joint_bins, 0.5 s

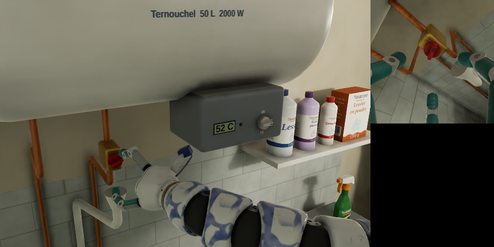R joints -51 21 -7 10 97 18 60, 797 530 1411, 98 18 -8, -4 -22 -98, 78, tips 0 -48 147, 41 24 147, -40 24 147. Torso joints 873. Camera 150 742 1742, 84 -45 -31, -48 -88 -1

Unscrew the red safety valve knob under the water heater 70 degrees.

122 115 111 146 111 134 90 143 128 128 128 128 128 128 128 128 128 128
